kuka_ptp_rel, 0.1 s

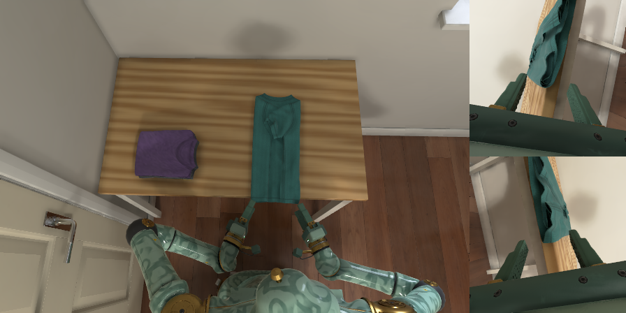R joints 21 46 -75 123 -48 -59 24, 409 -94 802, 90 40 -17, 18 0 98, 65. L joints 69 37 -128 122 -25 -95 57, 419 78 808, 88 -44 -15, -16 1 -99, 64. Torso joints 263. Base. Camera 212 102 2015, 31 3 -95, 2 -100 -3

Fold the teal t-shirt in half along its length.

R: PTP_REL {A1 0.64, A2 -0.78, A3 0.21, A4 -0.76, A5 0.69, A6 0.40, A7 -0.54}
L: PTP_REL {A1 0.29, A2 -0.43, A3 0.45, A4 -0.49, A5 0.47, A6 0.54, A7 -0.18}
